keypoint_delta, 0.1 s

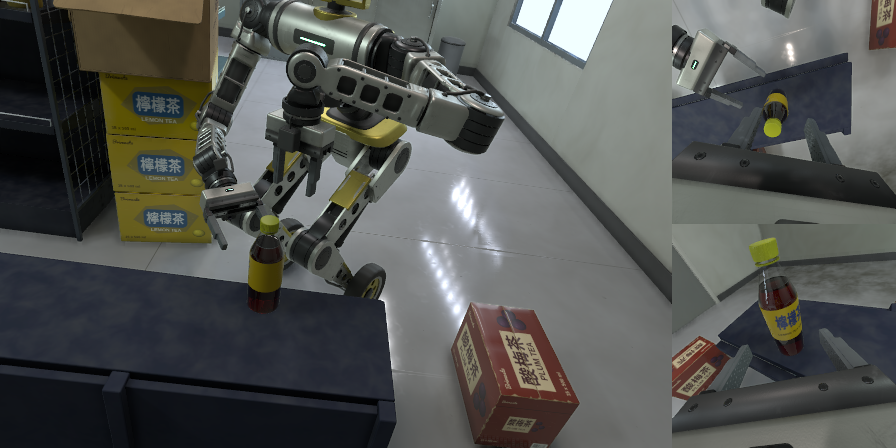R -102 550 764, 53 36 -76, -82 0 -57, 94. L -18 395 734, 0 100 0, 88 0 -47, 60. Camera 660, 8 54 84, 99 -15 0

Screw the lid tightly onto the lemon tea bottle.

done
